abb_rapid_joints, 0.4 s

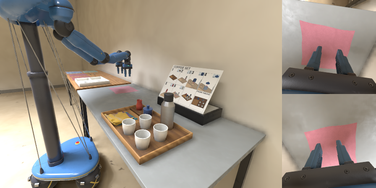R joints -24 52 50 0 -102 -63, 653 35 990, 0 -1 -100, -100 5 0, 39. L joints 4 43 67 0 -110 -97, 666 256 993, 1 0 -100, 100 -6 1, 39. Torso joints 715. Base. Camera -15 -1266 1233, 52 80 -30, 84 -54 2
T_ROB_R: MoveAbsJ [-23.8,51.9,50.0,-0.5,-102.2,-63.3], vmax, fine, tool0;
T_ROB_R: g_MoveTo 38.7;
T_ROB_L: MoveAbsJ [4.1,43.2,67.3,0.2,-110.0,-97.3], vmax, fine, tool0;
T_ROB_L: g_MoveTo 38.7;
Set_torso [714.8];
Set_base [0.0,0.0,0.0];

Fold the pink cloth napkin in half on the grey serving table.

T_ROB_R: MoveAbsJ [-23.9,52.1,50.7,-0.5,-103.0,-63.3], vmax, fine, tool0;
T_ROB_L: MoveAbsJ [4.1,43.4,67.6,0.2,-110.5,-97.3], vmax, fine, tool0;
Set_torso [671.8];
Set_base [0.1,0.2,0.0];
